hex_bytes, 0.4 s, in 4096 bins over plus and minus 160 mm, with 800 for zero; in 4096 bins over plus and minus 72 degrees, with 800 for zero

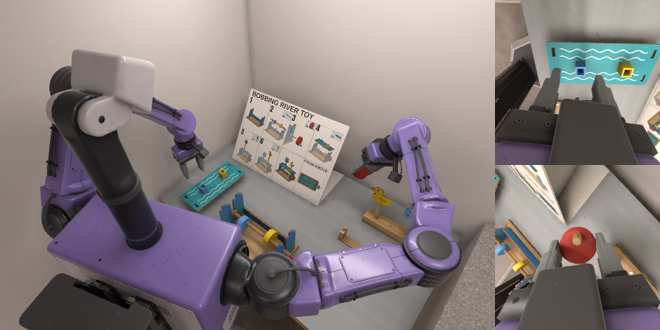R 308 706 682, -37 88 30, 93 32 19, 52. L -243 764 771, 0 100 0, 80 0 60, 50. Base. Camera 898, -5 70 72, 100 7 0

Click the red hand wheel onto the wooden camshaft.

4766138DF93789FB648C7800800800800800800784800800800
